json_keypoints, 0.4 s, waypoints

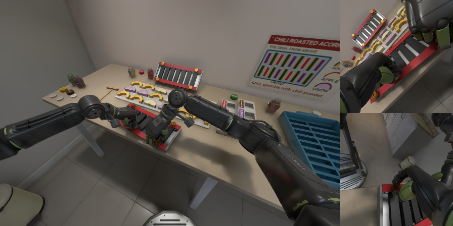R 401 52 43, -1 -1 -100, -48 88 0, 15, tips 9 31 123, 23 62 124, 6 62 125, -10 41 56, -22 42 51. L 490 186 43, 1 -1 -100, -76 65 -2, 0, tips 15 -44 123, 24 -49 125, 6 -49 124, -10 -43 56, -21 -41 51. Base. Head 0 44. Camera 103 1 512, 72 0 -69, 0 -100 0
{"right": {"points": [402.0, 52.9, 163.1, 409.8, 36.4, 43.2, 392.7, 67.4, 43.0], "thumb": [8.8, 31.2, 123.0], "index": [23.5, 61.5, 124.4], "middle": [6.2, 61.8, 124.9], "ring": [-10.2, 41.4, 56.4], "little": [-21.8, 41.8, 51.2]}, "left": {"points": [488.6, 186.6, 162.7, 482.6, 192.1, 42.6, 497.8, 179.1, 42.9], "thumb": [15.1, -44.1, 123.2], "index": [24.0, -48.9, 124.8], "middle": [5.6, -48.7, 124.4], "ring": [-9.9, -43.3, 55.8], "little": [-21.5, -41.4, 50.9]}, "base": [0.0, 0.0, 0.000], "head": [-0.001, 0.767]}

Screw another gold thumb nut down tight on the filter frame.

{"right": {"points": [401.7, 51.6, 162.1, 403.7, 40.9, 42.2, 397.8, 60.6, 42.1], "thumb": [23.1, 60.2, 111.0], "index": [20.8, 47.2, 118.7], "middle": [5.4, 45.4, 116.9], "ring": [-10.7, 43.2, 55.6], "little": [-21.3, 41.2, 51.2]}, "left": {"points": [487.1, 187.6, 147.6, 479.0, 195.0, 27.7, 494.2, 182.0, 27.6], "thumb": [16.9, -55.3, 118.9], "index": [21.4, -43.1, 123.0], "middle": [5.7, -43.2, 121.9], "ring": [-10.1, -43.1, 55.7], "little": [-21.0, -41.4, 51.0]}, "base": [-0.1, 0.0, 0.000]}
